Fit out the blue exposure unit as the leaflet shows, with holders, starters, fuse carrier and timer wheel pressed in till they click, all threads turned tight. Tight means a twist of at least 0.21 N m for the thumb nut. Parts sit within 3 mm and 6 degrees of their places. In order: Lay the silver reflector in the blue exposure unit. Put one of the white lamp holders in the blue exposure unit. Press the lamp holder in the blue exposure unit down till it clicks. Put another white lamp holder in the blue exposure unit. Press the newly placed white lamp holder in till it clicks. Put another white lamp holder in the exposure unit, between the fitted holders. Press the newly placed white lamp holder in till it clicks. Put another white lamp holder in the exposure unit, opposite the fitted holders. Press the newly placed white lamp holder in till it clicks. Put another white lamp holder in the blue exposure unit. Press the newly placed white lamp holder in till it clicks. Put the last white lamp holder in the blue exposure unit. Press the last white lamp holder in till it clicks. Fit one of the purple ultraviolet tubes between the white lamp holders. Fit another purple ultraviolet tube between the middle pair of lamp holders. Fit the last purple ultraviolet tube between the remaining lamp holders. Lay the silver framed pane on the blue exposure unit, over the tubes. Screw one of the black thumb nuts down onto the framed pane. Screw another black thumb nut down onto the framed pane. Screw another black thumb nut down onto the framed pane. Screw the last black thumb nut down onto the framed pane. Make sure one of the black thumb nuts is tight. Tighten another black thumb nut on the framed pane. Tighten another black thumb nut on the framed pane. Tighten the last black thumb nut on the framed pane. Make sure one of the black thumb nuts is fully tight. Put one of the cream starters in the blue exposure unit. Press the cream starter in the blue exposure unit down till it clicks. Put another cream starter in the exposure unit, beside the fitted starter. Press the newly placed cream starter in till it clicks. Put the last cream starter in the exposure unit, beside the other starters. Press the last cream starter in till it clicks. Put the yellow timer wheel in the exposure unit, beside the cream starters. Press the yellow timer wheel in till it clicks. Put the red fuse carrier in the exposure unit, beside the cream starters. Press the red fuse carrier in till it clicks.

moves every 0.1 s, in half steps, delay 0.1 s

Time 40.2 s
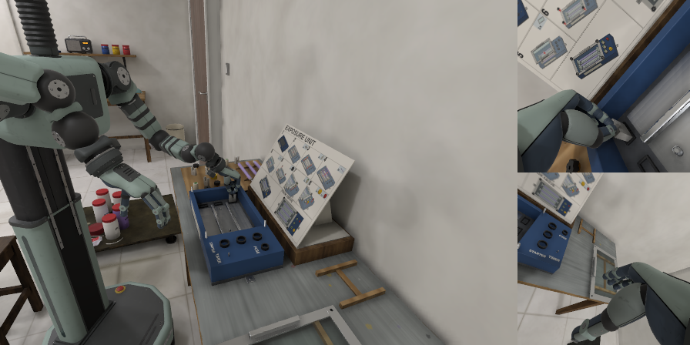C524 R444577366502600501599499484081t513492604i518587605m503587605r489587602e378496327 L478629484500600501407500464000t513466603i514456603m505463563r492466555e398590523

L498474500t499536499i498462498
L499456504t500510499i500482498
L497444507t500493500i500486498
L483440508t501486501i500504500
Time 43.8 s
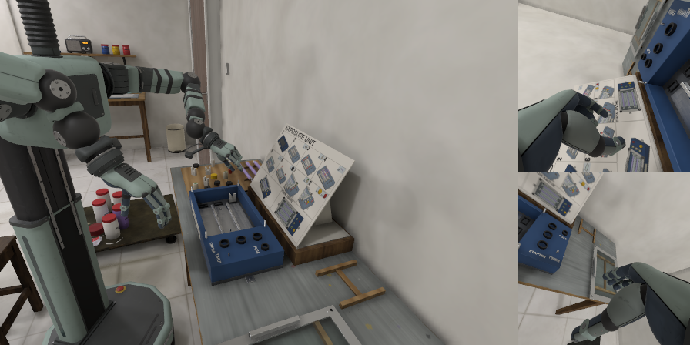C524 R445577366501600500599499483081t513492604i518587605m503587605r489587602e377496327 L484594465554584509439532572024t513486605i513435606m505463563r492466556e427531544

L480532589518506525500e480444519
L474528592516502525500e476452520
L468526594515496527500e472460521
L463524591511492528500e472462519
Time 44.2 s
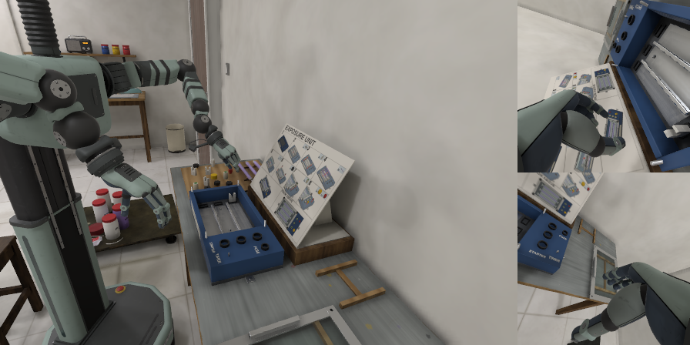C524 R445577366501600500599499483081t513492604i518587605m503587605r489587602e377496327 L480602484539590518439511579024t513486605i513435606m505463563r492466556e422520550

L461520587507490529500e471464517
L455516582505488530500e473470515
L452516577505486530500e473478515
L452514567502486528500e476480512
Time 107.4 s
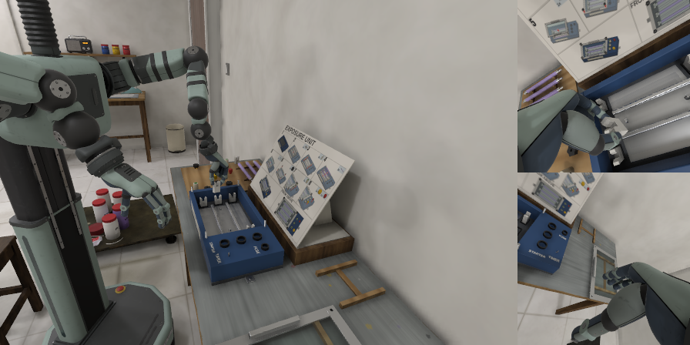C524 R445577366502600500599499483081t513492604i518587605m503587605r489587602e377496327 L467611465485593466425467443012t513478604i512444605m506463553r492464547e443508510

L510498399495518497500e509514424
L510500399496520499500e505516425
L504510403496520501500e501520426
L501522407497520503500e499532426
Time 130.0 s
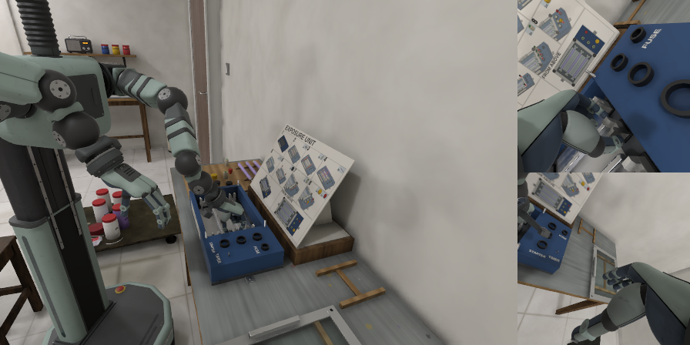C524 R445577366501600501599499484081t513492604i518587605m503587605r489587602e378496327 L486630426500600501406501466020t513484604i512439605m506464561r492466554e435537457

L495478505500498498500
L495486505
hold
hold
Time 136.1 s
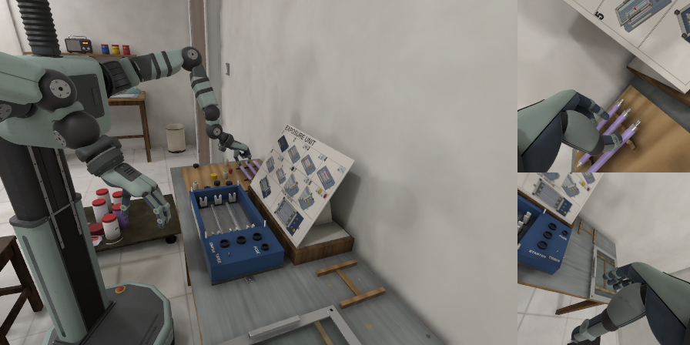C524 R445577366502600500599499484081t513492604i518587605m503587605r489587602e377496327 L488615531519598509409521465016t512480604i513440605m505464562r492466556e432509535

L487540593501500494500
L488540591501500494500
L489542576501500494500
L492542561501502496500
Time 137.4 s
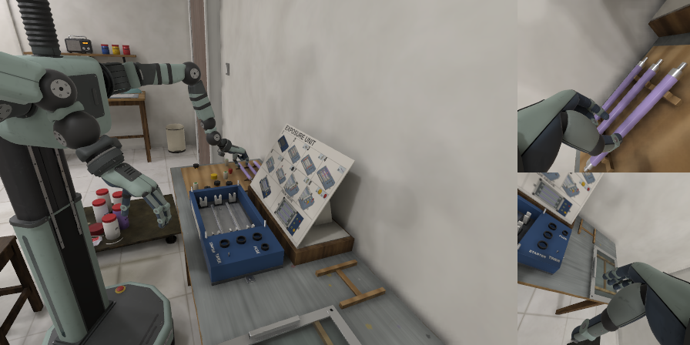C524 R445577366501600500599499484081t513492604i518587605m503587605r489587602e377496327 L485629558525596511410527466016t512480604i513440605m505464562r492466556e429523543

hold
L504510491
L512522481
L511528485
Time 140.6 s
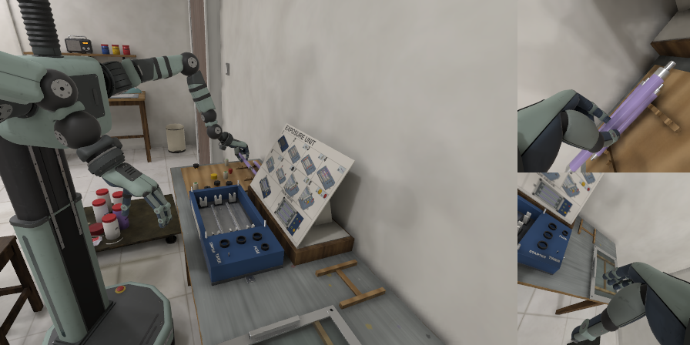C524 R445577366501600500599499484081t513492604i518587605m503587605r489587602e377496327 L487617550525596510410527465005t513474604i513451605m505463553r492466548e427514544

L491464397499500502500
L494478395r500499499e522494470
L496488396500498502500e530508462
L497496398501498504500
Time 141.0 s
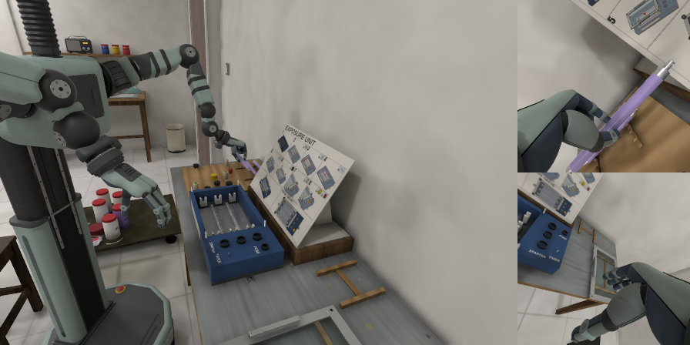C524 R445577366501600500599499483081t513492604i518587605m503587605r489587602e378496327 L486610527524597509410525465005t513474604i513451605m505462553r492465547e429507539

L498500394499498506500
L499502391
L501502391499500504500
L502500393
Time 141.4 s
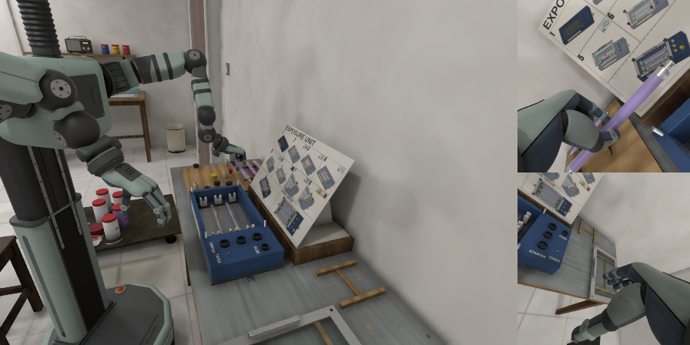C524 R445577366501600500599499483081t513492604i518587605m503587605r489587602e377496327 L486611503521598508409522465005t513474604i513451605m505462553r492464547e438511524

L504498394
L505498396500498500500e520524409
L504500394e514530410
L505506396498500500500e508528410
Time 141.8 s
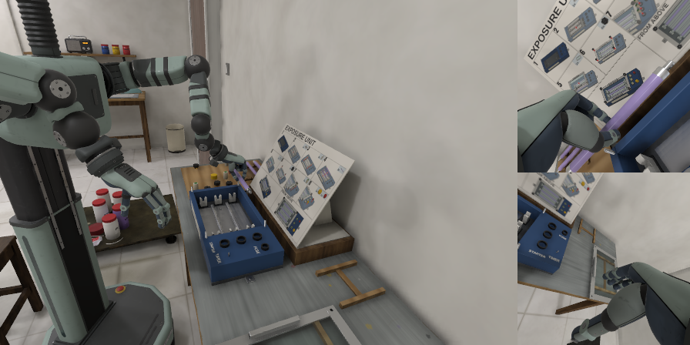C524 R445577366502600500599499483081t513492604i518587605m503587605r489587602e377496327 L487611479519598508409521464005t513474604i513451605m505462553r492464547e445515504

L505526405499500502500e501538416
L503546417
L501562451
L498564482
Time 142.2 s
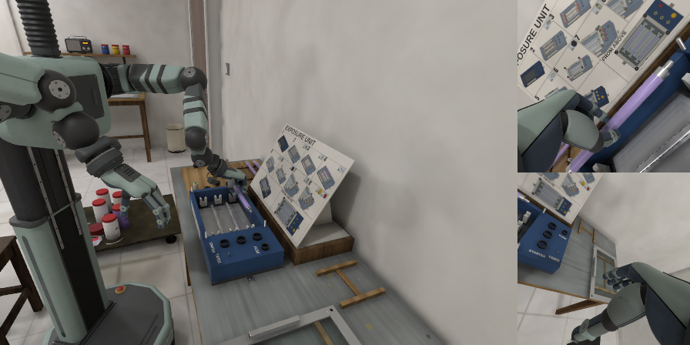C524 R445577365502600501599499483081t513492604i518587605m503587605r489587602e377496327 L488619459518598507409519464005t513474604i513451605m505462553r492464547e445524485

L498538500
L499510504
L499500504498500500500
hold
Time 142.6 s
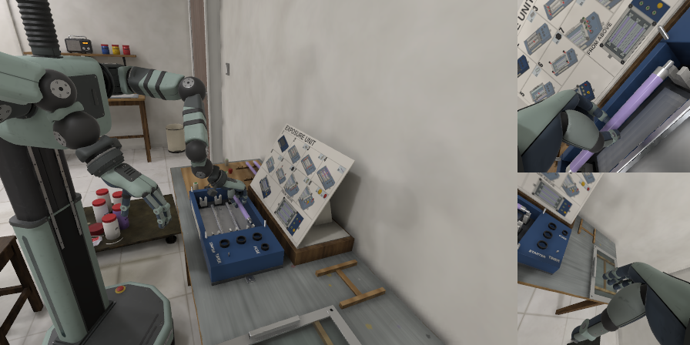C524 R445577366502600500599499484081t513492604i518587605m503587605r489587602e377496327 L489626458518598507409519464005t513474604i513451605m505462553r492464547e444531481

hold
hold
hold
L497498505
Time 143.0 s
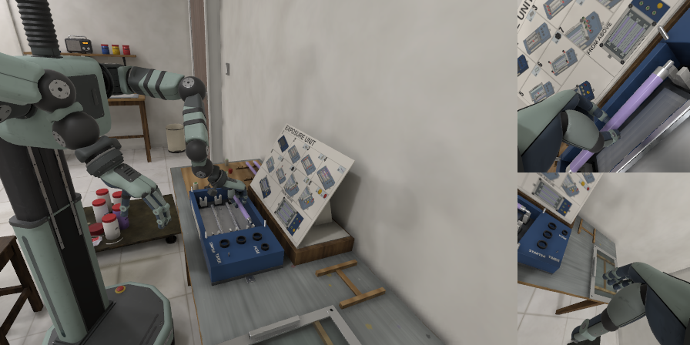C524 R445577366501600501599499483081t513492604i518587605m503587605r489587602e377496327 L489626458518598507409519464005t513474604i513451605m505462553r492464547e445531481

L497498507
hold
hold
hold
L500500498500502498500
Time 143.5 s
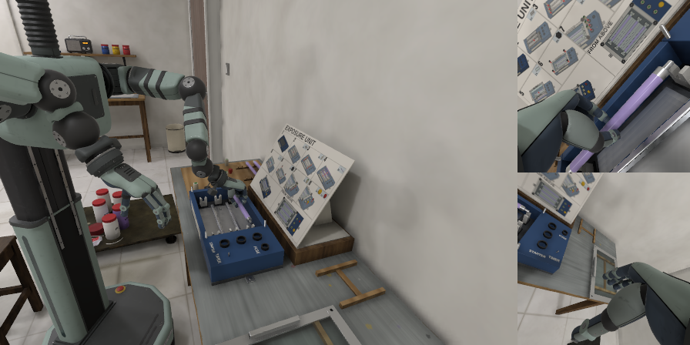C524 R445577366501600501599499484081t513492604i518587605m503587605r489587602e377496327 L489626458518598507409519464005t513474604i513451605m505462553r492464547e445531481

L503504495499504496500
L501512498499504496500
L498518500
L498518500
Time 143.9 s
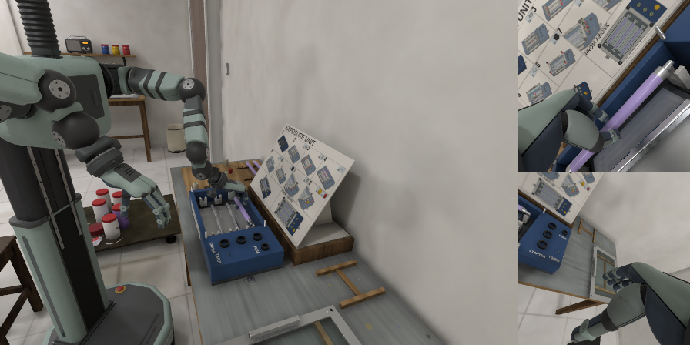C524 R445577366502600501599499483081t513492604i518587605m503587605r489587602e377496327 L489628457520598506408521466005t513474604i513451605m505462553r492464547e444532481

L498516500
L498514500
L499510502
hold
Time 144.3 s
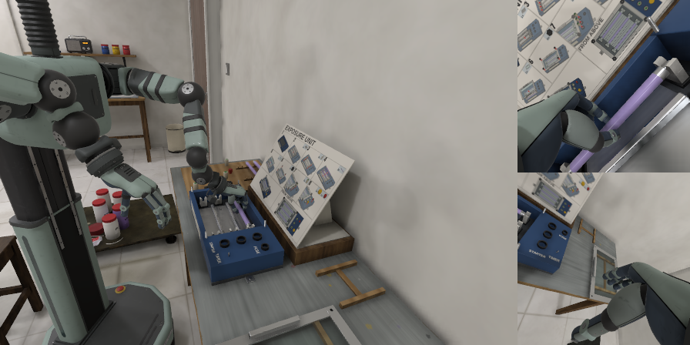C524 R445577366501600501599499483081t513492604i518587605m503587605r489587602e377496327 L489632457520598506408521466005t513474604i513451605m505462553r492464547e444535480

L497500503
hold
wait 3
L499498502t501494498i501506498
Lt500501500i500501500
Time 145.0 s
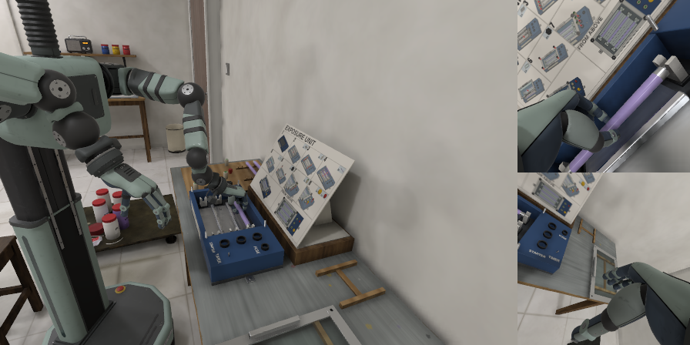C524 R445577366501600501599499484081t513492604i518587605m503587605r489587602e377496327 L489632457520598506408521466005t513474604i513451605m505462553r492464547e444536480

Li500499500
hold
L499498502t500501500i500499500
Li500499500
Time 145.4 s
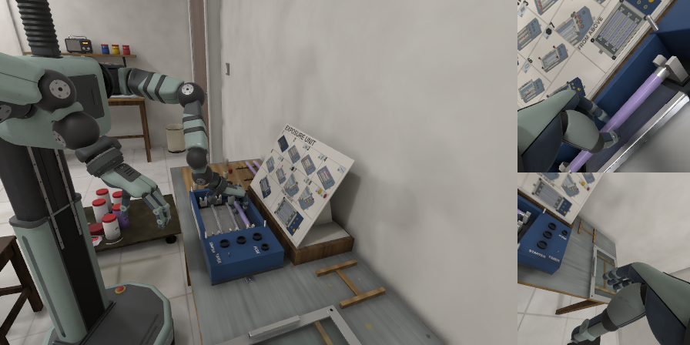C524 R445577366501600501599499484081t513492604i518587605m503587605r489587602e377496327 L489632457520598506408521466008t513476604i513449606m505462553r492464547e444536480

Lt500505500i499495500m500500501
L499496502t500508500i499490499m500500502r500501504
L499482502t500507500m500501506r500501505
L499466502t500503500i500494500m500501504r500500506
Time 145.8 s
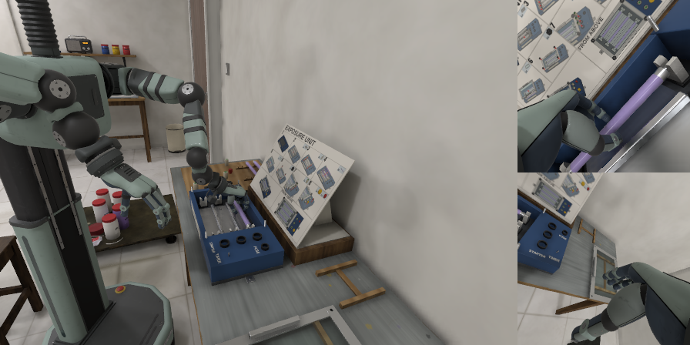C524 R445577366501600501599499484081t513492604i518587605m503587605r489587602e377496327 L489631457520598506408521466016t513481604i512443605m505462554r492465549e444536480

L499446504m500501506r500501505
L498434511t500499500m500500504
L498432537m500500504r500501502
L499438566502500500500r500500501
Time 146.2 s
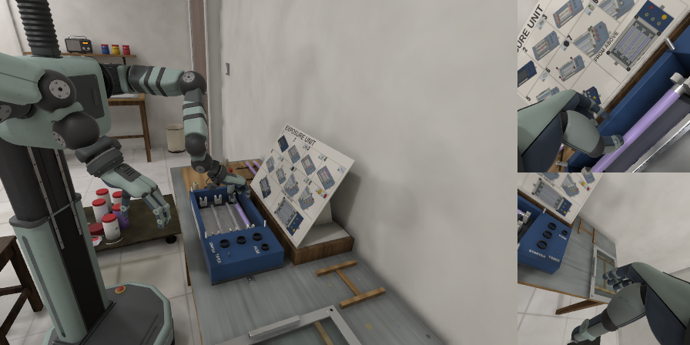C524 R445577365501600501599499483081t513492604i518587605m503587605r489587602e377496327 L489619459520598506408521466019t513483604i513439606m505464560r492466554e445527482

L499460586501500498500
L500482598e499474584
L498498605502498501500e494484588
L494506608503498503500e489488585
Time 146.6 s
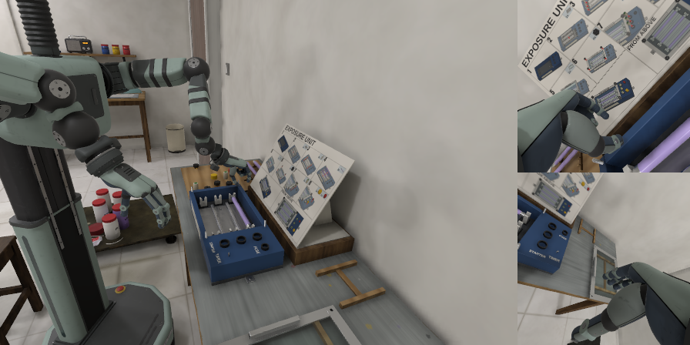C524 R445577366502600501599499484081t513492604i518587605m503587605r489587602e377496327 L490612478521598507409522466019t513482604i513439606m505464562r492466555e445517498

L496502606502498501500
L499498603501500498500
L501498602
L503500602500500498500
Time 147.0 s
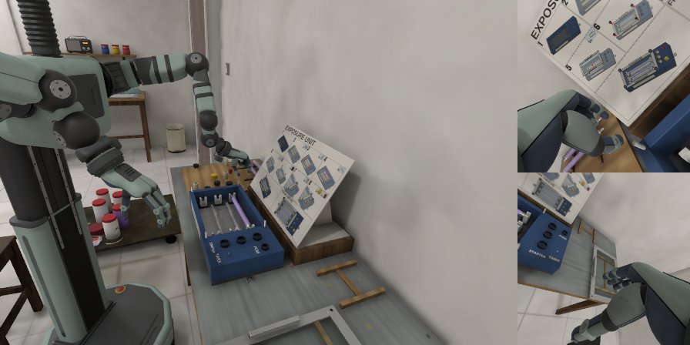C524 R445577366501600501599499483081t513492604i518587605m503587605r489587602e377496327 L489613502521597509409523465019t513482604i513439606m505464562r492466555e442513517

L507504599499500496500
L510510594499500494500
L510516594
L510520594501502498500
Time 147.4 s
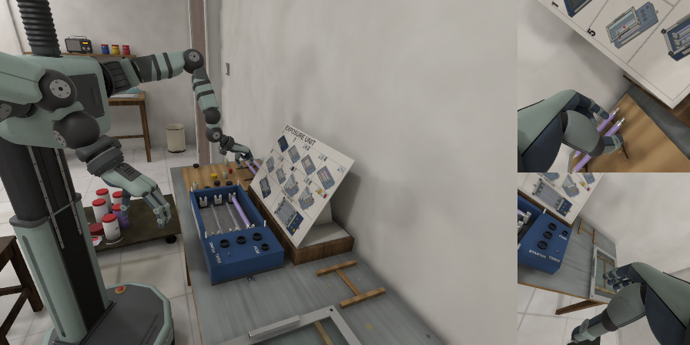C524 R445577366502600500599499484081t513492604i518587605m503587605r489587602e377496327 L491615524523597509410525465019t513482604i513439606m505464562r492466555e435511531

L510526596
L510530596500500498500
L511530594
L511532590501500498500
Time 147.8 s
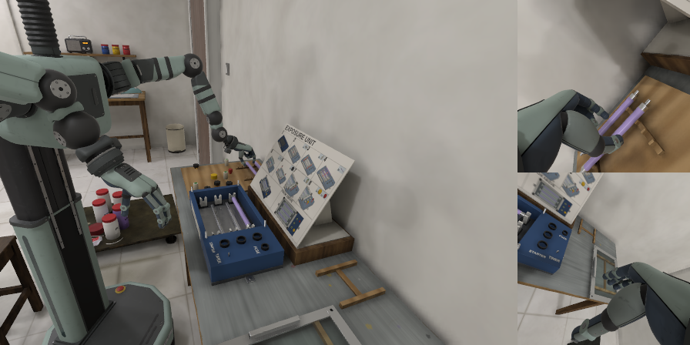C524 R445577366501600500599499484081t513492604i518587605m503587605r489587602e377496327 L494621545524597510410526466019t513482604i513439606m505464562r492466555e432515537

L508536580
L504534563
L502520534
L500506510
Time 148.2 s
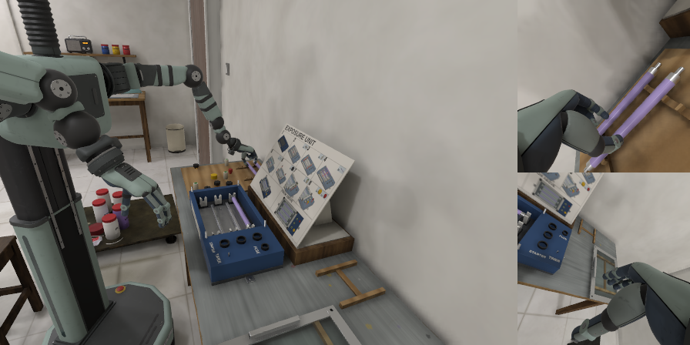C524 R445577366501600500599499484081t513492604i518587605m503587605r489587602e377496327 L496628561524596511410526466019t513482604i513439606m505464562r492466555e431525540

hold
hold
hold
hold
L497498497500500498500
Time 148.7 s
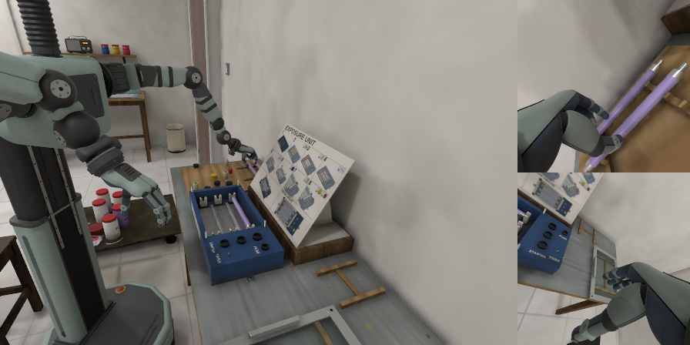C524 R445577366501600500599499483081t513492604i518587605m503587605r489587602e377496327 L496629562525596511410527466019t513482604i513439606m505464562r492466555e431527540

hold
L497496497
hold
hold
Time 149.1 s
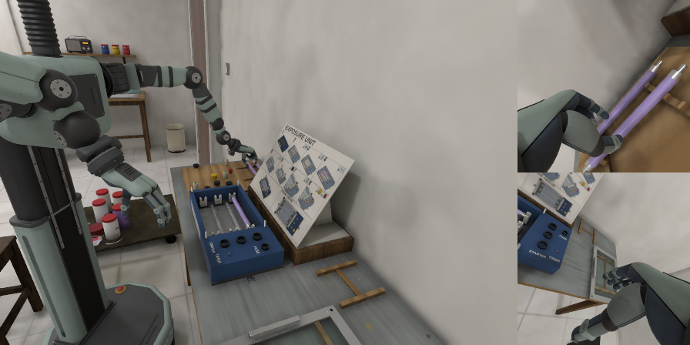C524 R445577366501600500599499484081t513492604i518587605m503587605r489587602e377496327 L496629561525596510410527466019t513482604i513439606m505464562r492466555e431526540

hold
L506512490i500502500
L512524483t500495500i500506499
L511528485t500499500i500502500
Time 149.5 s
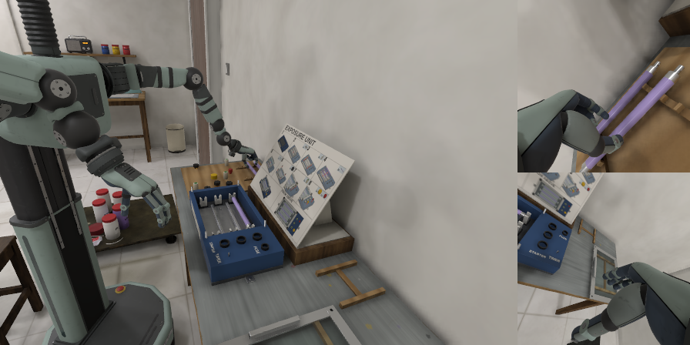C524 R445577366502600500599499484081t513492604i518587605m503587605r489587602e377496327 L497631560525596510410527466018t513482604i513440606m505464562r492466555e432528539

L503526495t500498500i500503500
L500516498t500501500i500498500
Li500499500
hold
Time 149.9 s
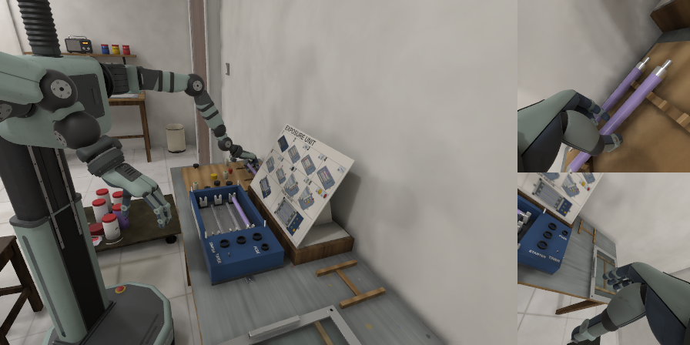C524 R445577366501600500599499484081t513492604i518587605m503587605r489587602e377496327 L498636559525596510410527466015t513480604i513442605m505464562r492466555e433533537

hold
Lt500499500i500502500
L498500500t500496500i500505500
hold
Lt500496500i500505500
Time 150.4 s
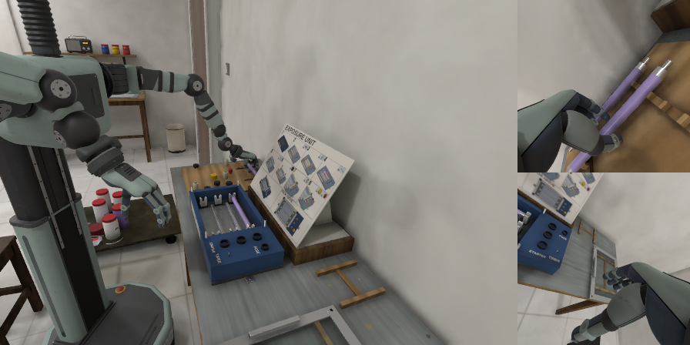C524 R445577366501600500599499483081t513492604i518587605m503587605r489587602e377496327 L498636559525596510410527466014t513480604i513443605m505464562r492466555e433534537

Lt500496500i500505500
Li500505500
Lt500497500i501505500
Lt500496500i500501500
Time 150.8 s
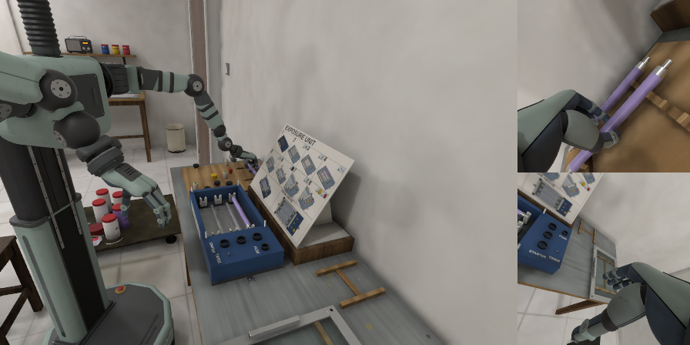C524 R445577366501600500599499483081t513492604i518587605m503587605r489587602e377496327 L498636559525596510410527466007t513475604i513448606m505464562r492466555e433534537

Lt500497499i501504498
L498496499t500493498i501509497m500500498r500500499
L498490499t501489496i502514495m500500497r500500497
L498482500t501488496
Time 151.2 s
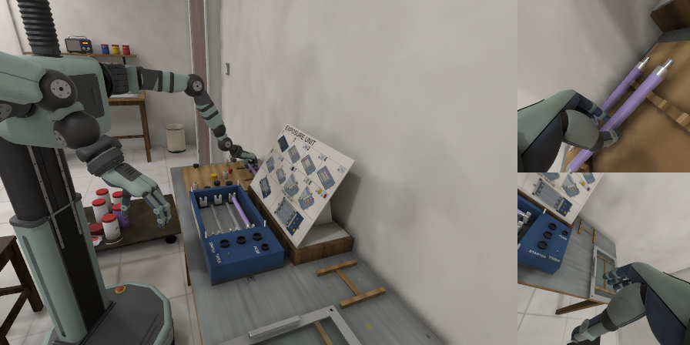C524 R445577366501600500599499484081t513492604i518587605m503587605r489587602e377496327 L498636559525596510410527466005t513474604i513450605m505463562r492466555e433534537

L498466500t501487496m500500497
L496456499r500500498
L498468499m500500497r500500498
Lr500500498
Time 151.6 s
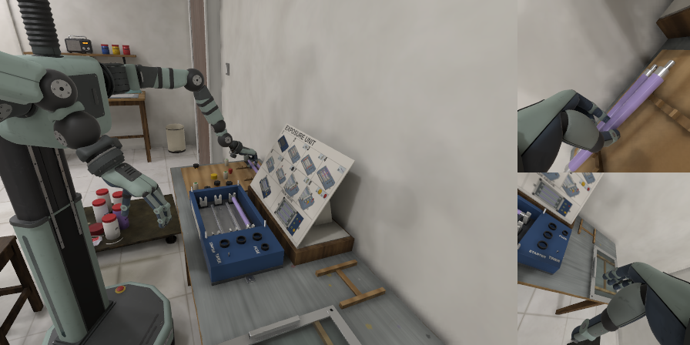C524 R445577366501600500599499484081t513492604i518587605m503587605r489587602e377496327 L498629559526596510410528466004t513474604i513451605m505463558r492466552e432527538

hold
Lm500500498r500500498
L498490499
L495452495500500502500
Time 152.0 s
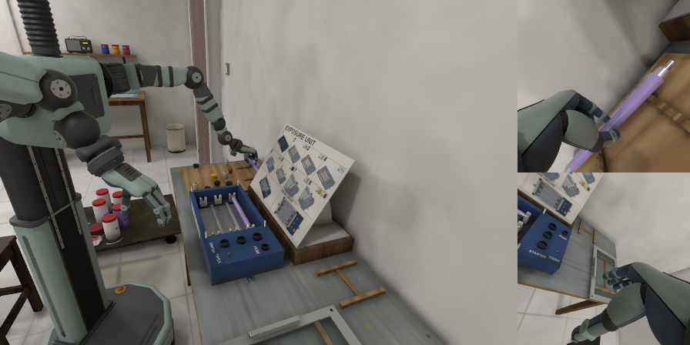C524 R445577366501600500599499483081t513492604i518587605m503587605r489587602e377496327 L498628559525596510410527466004t513474604i513451605m506463556r492466550e432526538

L490416484499500504500m500500498r500499498e479420517
L477416456497498507500e478416511
L463440430497498507500
L457466413497500507500
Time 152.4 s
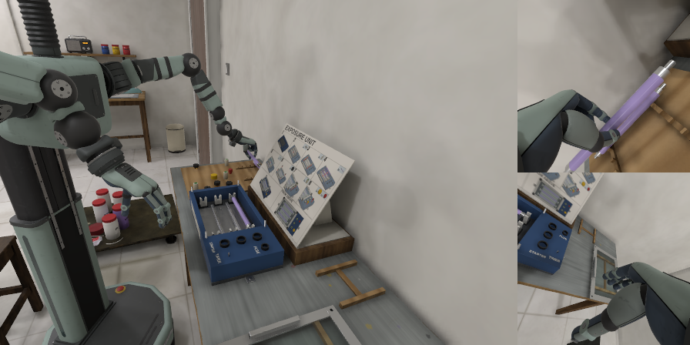C524 R445577366501600500599499484081t513492604i518587605m503587605r489587602e377496327 L496615554522597509410524465004t513474604i513451605m506463554r492465548e429512541

L456488408497500507500i502511496m500499499r499499500
L456496406497500507500
L454500406497500507500
L453504402498500509500e526500461
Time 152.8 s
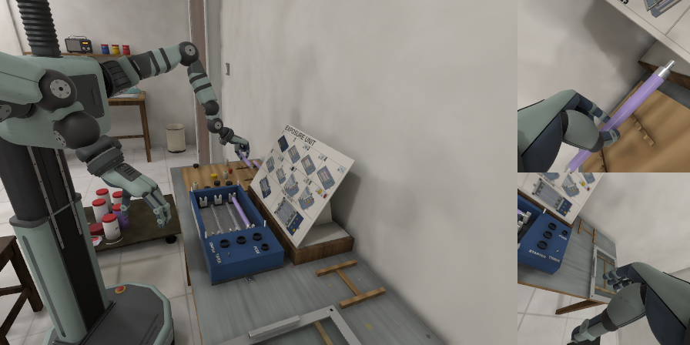C524 R445577366501600500599499483081t513492604i518587605m503587605r489587602e377496327 L487611534518598507409519464005t513474604i513451605m506462553r491464547e429504537

L453508402498500511500e534510451
L463510402498498511500e540514435
L475512399498498509500
L484514397497498507500
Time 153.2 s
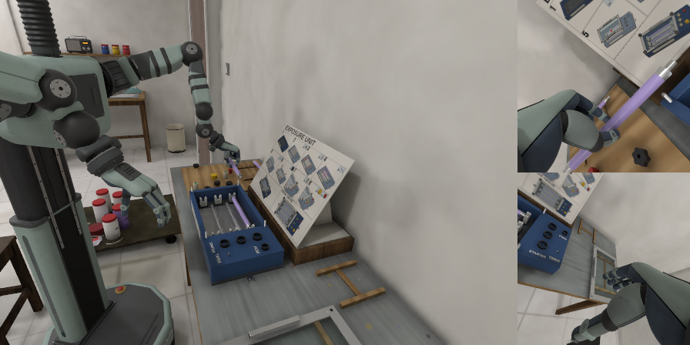C524 R445577366502600500599499483081t513492604i518587605m503587605r489587602e377496327 L477612512511599505408512464005t513474604i514451605m506462553r491464547e436505526

L491516397499498504500
L495516400499500504500
L496516404497500505500t503487496
L498512420
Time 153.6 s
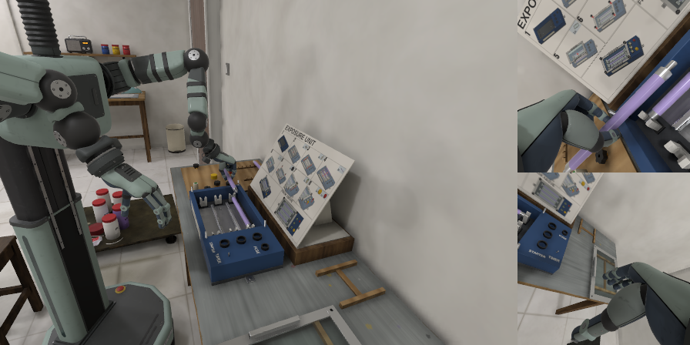C524 R445577366501600500599499483081t513492604i518587605m503587605r489587602e377496327 L475616489507600504407508463005t513474604i514451605m506462553r491464547e444510506

L502506436498500500500
L503504444496500501500
L503506444496500501500
L502512428497500503500e499524453
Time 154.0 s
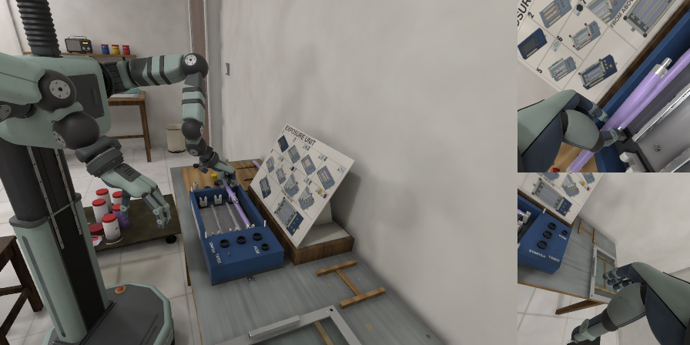C524 R445577366502600500599499483081t513492604i518587605m503587605r489587602e377496327 L476618473505600502407505463005t514474604i514451605m506462553r491464547e445514493

L499518414497500505500e497532441
L498528422e494540440
L497532443499500502500
L498520472
